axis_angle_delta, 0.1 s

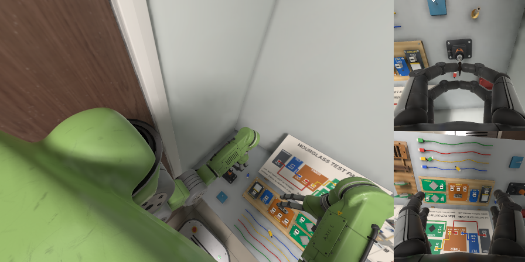R 417 -190 234, 0 0 -100, 0 100 0, 126, tips 18 -74 147, 18 74 147, -18 74 147, -18 -74 147. L 494 120 125, 0 0 -100, 17 99 0, 1, tips 19 9 130, 18 -8 130, -18 -6 129, -18 6 129. Base. Camera 90 51 838, 48 43 -77, 66 -75 0

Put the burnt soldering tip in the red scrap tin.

right position: 0.0 0.0 0.0; rotation: -0.94 0.34 0.01 0.1; index: 0.0 0.0 0.0; middle: 0.0 0.0 0.0; ring: 0.0 0.0 0.0
left position: 0.0 0.0 0.0; gripper: 0.0; thumb: 0.0 -0.8 -0.4; index: 0.0 1.1 -0.7; middle: 0.0 1.0 -0.6; ring: 0.0 -1.1 -0.6
base: 0.0 0.0 0.0
